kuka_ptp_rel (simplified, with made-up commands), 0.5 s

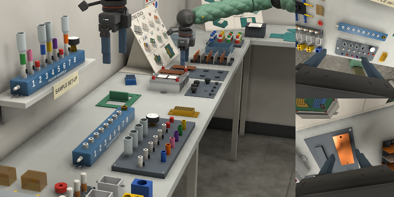R joints 91 67 -100 105 -92 81 -142, 733 -452 42, 0 0 -100, 0 -100 0, 62. L joints -21 121 21 101 118 -82 21, 693 555 329, 0 0 -100, 0 -100 0, 110. Torso joints 640. Base. Camera 195 1803 678, 29 -90 -34, -95 -31 0

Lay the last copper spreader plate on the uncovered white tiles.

R: PTP_REL {A1 -0.42, A2 -0.22, A3 -0.06, A4 -0.13, A5 -0.26, A6 -0.40, A7 0.14}
